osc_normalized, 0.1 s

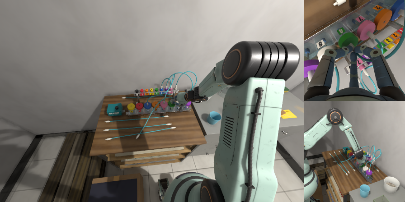R 552 -18 927, 49 39 -78, 60 50 63, 6, tips 0 -14 147, 9 3 144, -9 3 144. Base. Head -6 50. Camera 47 202 1552, 64 -7 -77, -11 -99 0

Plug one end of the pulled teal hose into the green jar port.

[0.000, 0.000, 0.000, 0.000, 0.000, 0.000, 0.57, 0.000, -0.006, 0.000, 0.028, 0.020, 0.005, -0.024, 0.017, 0.005, 0.000, 0.000, 0.000, 0.000, 0.000]
